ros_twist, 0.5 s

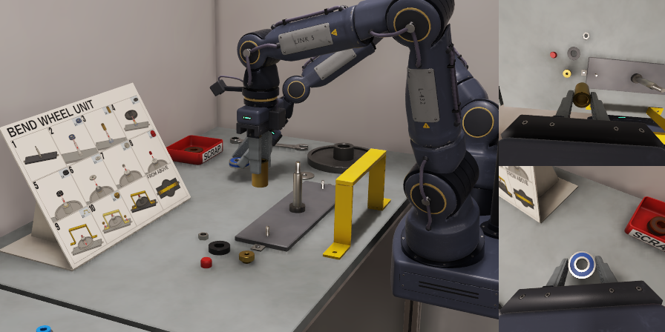R 625 -75 912, 50 40 -77, 62 -78 0, 51. L 392 285 1044, 0 1 -100, 0 -100 -1, 31. Base. Camera -227 1544 1527, 43 -84 -33, -89 -45 -1

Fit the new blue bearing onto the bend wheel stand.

right_twist: {linear: {x: -0.167, y: 0.112, z: 0.097}, angular: {x: 0.00, y: 0.01, z: 0.52}}
right_gripper: {position: 0.042}
left_twist: {linear: {x: 0.000, y: 0.000, z: 0.000}, angular: {x: 0.00, y: 0.00, z: 0.00}}
left_gripper: {position: 0.022}
cmd_vel: {linear: {x: 0.000, y: 0.000}, angular: {z: 0.000}}
